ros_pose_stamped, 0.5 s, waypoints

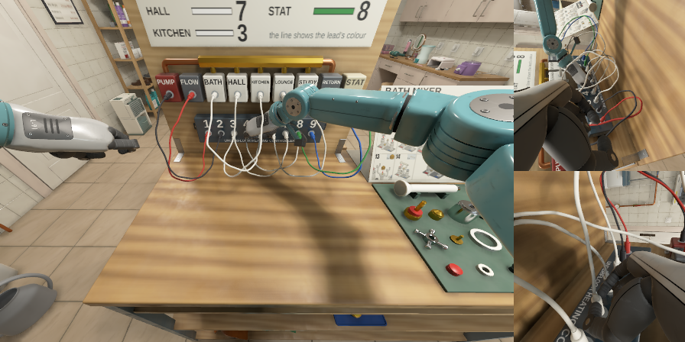R 721 -9 110, 68 -5 -73, 0 100 -7, 2, tips 19 34 107, 18 58 108, 6 44 63. L 478 284 213, 64 23 -74, -33 94 0, 11, tips 17 -28 106, 17 -66 107, 6 -43 74. Base. Head 0 41. Camera 198 0 412, 75 0 -66, 0 -100 0
right_pose: {position: {x: 0.7207, y: -0.0086, z: 0.1101}, orientation: {x: -0.015, y: 0.930, z: -0.033, w: 0.365}}
right_gripper: {position: 0.0023}
right_thumb: {thumb_x: 0.0186, thumb_y: 0.0339, thumb_z: 0.1067}
right_index: {index_x: 0.0183, index_y: 0.0581, index_z: 0.1078}
right_middle: {middle_x: 0.0065, middle_y: 0.0444, middle_z: 0.0632}
left_pose: {position: {x: 0.4784, y: 0.2844, z: 0.2129}, orientation: {x: -0.156, y: 0.919, z: 0.062, w: 0.356}}
left_gripper: {position: 0.0112}
left_thumb: {thumb_x: 0.0173, thumb_y: -0.0281, thumb_z: 0.1063}
left_index: {index_x: 0.0175, index_y: -0.0655, index_z: 0.1073}
left_middle: {middle_x: 0.0065, middle_y: -0.0432, middle_z: 0.0737}
base: {forward: 0.0000, left: 0.0000, turn_left: 0.000}
head: {pan: 0.001, tilt: 0.722}

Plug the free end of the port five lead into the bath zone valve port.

right_pose: {position: {x: 0.7307, y: -0.0106, z: 0.1101}, orientation: {x: -0.013, y: 0.932, z: -0.034, w: 0.361}}
right_gripper: {position: 0.0000}
right_thumb: {thumb_x: 0.0203, thumb_y: 0.0552, thumb_z: 0.0932}
right_index: {index_x: 0.0233, index_y: 0.0381, index_z: 0.0939}
right_middle: {middle_x: 0.0065, middle_y: 0.0445, middle_z: 0.0632}
left_pose: {position: {x: 0.4786, y: 0.2840, z: 0.2119}, orientation: {x: -0.151, y: 0.920, z: 0.057, w: 0.358}}
left_gripper: {position: 0.0117}
left_thumb: {thumb_x: 0.0172, thumb_y: -0.0280, thumb_z: 0.1063}
left_index: {index_x: 0.0177, index_y: -0.0655, index_z: 0.1073}
left_middle: {middle_x: 0.0065, middle_y: -0.0437, middle_z: 0.0731}
base: {forward: 0.0003, left: 0.0003, turn_left: 0.000}
